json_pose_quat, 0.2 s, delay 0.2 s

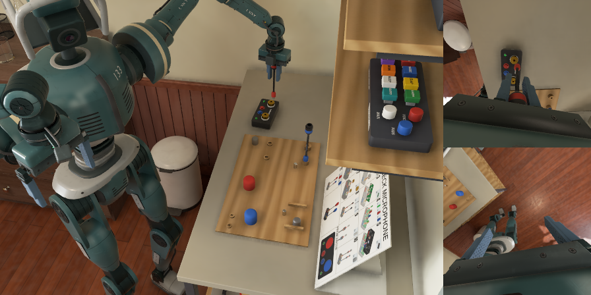R 321 -265 534, 0 0 -100, 0 -100 0, 110. L 223 680 178, 0 0 -100, 99 12 0, 23. Base. Camera 931 -518 1152, -46 55 -69, 80 59 -6
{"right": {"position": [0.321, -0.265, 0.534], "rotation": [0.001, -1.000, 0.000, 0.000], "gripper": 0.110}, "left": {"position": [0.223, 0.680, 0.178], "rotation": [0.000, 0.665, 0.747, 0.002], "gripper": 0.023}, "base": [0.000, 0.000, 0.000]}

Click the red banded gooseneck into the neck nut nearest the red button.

{"right": {"position": [0.321, -0.265, 0.533]}, "left": {"position": [0.209, 0.686, 0.167], "rotation": [-0.001, 0.665, 0.747, 0.000], "gripper": 0.011}}
